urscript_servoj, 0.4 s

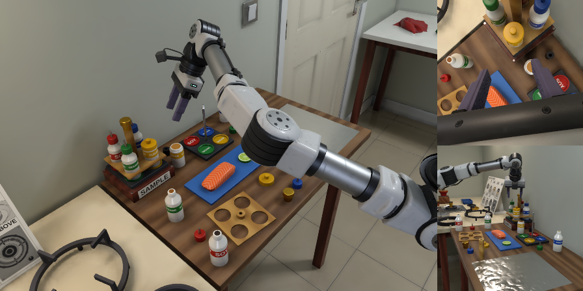R joints -27 112 88 61 -79 -103 92, 911 25 233, 26 41 -87, 84 -54 -1, 60. Torso joints 588. Base. Camera 300 578 735, 50 -61 -62, -80 -60 -5
servoj([-0.4630, 1.9558, 1.5441, 1.0681, -1.3835, -1.7891, 1.6113])
rq_move(116)
set_torso([0.588])
set_base([0.000, 0.000, 0.0000])

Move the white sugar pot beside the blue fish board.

servoj([-0.4109, 1.8555, 1.6069, 1.0746, -1.3661, -1.7011, 1.5544])
